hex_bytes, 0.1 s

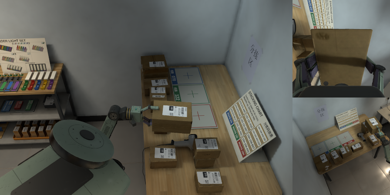R 57 1058 965, 100 0 -10, 0 -100 0, 108. Base. Camera 1438, 0 69 73, 100 1 0

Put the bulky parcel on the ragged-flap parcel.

80080080080080080027E7397307F0
